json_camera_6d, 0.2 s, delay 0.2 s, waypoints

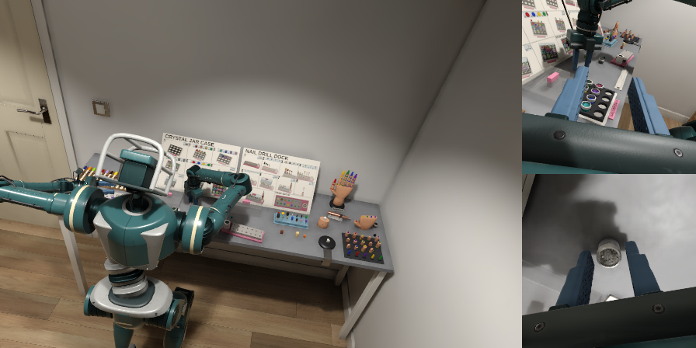R -357 151 1871, -15 76 63, 63 56 -53, 35. L -683 64 1640, 98 1 22, 16 64 -76, 44. Base. Camera 1369, 16 -76 -63
{"right": {"position": [-0.357, 0.151, 1.871], "rotation": [0.762, -0.313, 0.568, 0.630, 0.564, -0.534], "gripper": 0.035}, "left": {"position": [-0.683, 0.064, 1.640], "rotation": [0.148, -0.772, -0.618, 0.158, 0.635, -0.756], "gripper": 0.044}, "base": [0.000, 0.000, 0.000]}

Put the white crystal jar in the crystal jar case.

{"right": {"position": [-0.357, 0.151, 1.871], "rotation": [0.767, -0.305, 0.564, 0.623, 0.565, -0.542], "gripper": 0.000}, "left": {"position": [-0.683, 0.064, 1.641], "rotation": [0.150, -0.773, -0.616, 0.157, 0.634, -0.757], "gripper": 0.044}, "base": [0.000, -0.001, 0.000]}
